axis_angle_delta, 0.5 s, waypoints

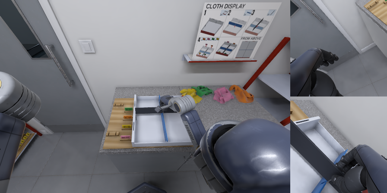R 437 -327 123, 13 -5 -99, 98 -18 13, 0, tips 16 39 123, 21 54 125, 4 50 125, -12 46 121, -28 49 109. L 357 383 263, 0 0 -100, -94 34 0, 96, tips 15 12 123, 21 -106 124, 4 -106 125, -13 -107 122, -28 -104 102. Base. Head -26 44. Camera 107 -37 646, 64 -32 -70, -44 -90 0

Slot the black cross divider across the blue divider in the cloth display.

right position: 0.1 0.0 -0.4; rotation: -0.72 -0.66 0.21 0.1; gripper: 0.0; thumb: -0.2 3.0 -1.5; index: -0.2 -2.2 -1.1; middle: 0.0 -0.8 -0.4; ring: 0.1 -0.4 -0.2; little: 0.0 0.0 0.0
left position: 0.0 0.0 0.0
base: 0.0 0.0 0.0
